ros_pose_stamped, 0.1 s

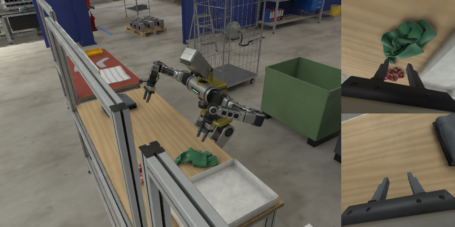R 431 -222 1011, 42 0 -91, 0 -100 0, 50. L 310 378 967, 38 -7 -92, 1 100 -7, 47. Base. Camera 1058 1549 1977, -37 -78 -51, -89 46 -6
right_pose: {position: {x: 0.4308, y: -0.2219, z: 1.0107}, orientation: {x: -0.977, y: 0.003, z: -0.215, w: 0.001}}
right_gripper: {position: 0.0504}
left_pose: {position: {x: 0.3098, y: 0.3784, z: 0.9669}, orientation: {x: 0.000, y: 0.980, z: -0.033, w: 0.196}}
left_gripper: {position: 0.0469}
base: {forward: 0.0000, left: 0.0000, turn_left: 0.000}

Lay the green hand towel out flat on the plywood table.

right_pose: {position: {x: 0.4308, y: -0.2218, z: 1.0107}, orientation: {x: -0.977, y: 0.003, z: -0.215, w: 0.001}}
left_pose: {position: {x: 0.3179, y: 0.4060, z: 0.9591}, orientation: {x: -0.004, y: 0.984, z: -0.069, w: 0.165}}
base: {forward: -0.0001, left: 0.0000, turn_left: 0.000}
